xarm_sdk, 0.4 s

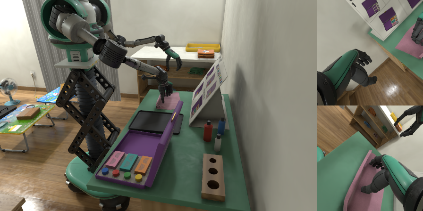R 453 0 814, 10 0 -100, 12 99 1, 80, tips 15 -1 124, 21 94 126, 4 94 125, -12 95 121, -27 94 108. L 506 256 925, -1 1 -100, -94 34 2, 51, tips 14 -13 124, 21 -79 126, 4 -79 125, -12 -80 121, -27 -82 109. Base. Camera 499 -1200 1358, -6 89 -45, 100 6 -2
right.set_servo_cartesian([452.7, -0.1, 814.4, 179.5, 5.7, 173.0])
right.set_gripper_position(713)
right.move_thumb(14.7, -1.1, 124.1)
right.move_index(21.1, 94.5, 125.5)
right.move_middle(3.7, 94.2, 125.4)
right.move_ring(-12.4, 94.6, 121.3)
right.move_little(-27.1, 93.6, 107.5)
left.set_servo_cartesian([505.5, 255.9, 925.4, 178.9, 0.5, -110.0])
left.set_gripper_position(450)
left.move_thumb(14.4, -13.5, 123.9)
left.move_index(20.7, -79.5, 125.6)
left.move_middle(4.0, -79.2, 125.4)
left.move_ring(-12.5, -80.0, 121.4)
left.move_little(-27.4, -81.6, 109.4)
base.move(0.0, 0.0, 0.0)

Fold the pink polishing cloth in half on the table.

right.set_servo_cartesian([449.8, 0.1, 812.9, 179.5, 5.7, 173.0])
right.set_gripper_position(707)
right.move_thumb(14.5, -0.8, 124.2)
right.move_index(21.2, 94.7, 124.9)
right.move_middle(3.7, 94.4, 125.4)
right.move_little(-28.0, 95.9, 106.3)
left.set_servo_cartesian([505.6, 255.9, 925.3, 178.9, 0.5, -110.0])
left.set_gripper_position(452)
left.move_thumb(14.4, -13.3, 124.5)
left.move_index(20.6, -79.4, 125.6)
left.move_middle(3.8, -78.8, 125.9)
left.move_ring(-12.5, -80.1, 121.4)
left.move_little(-27.3, -81.8, 109.4)
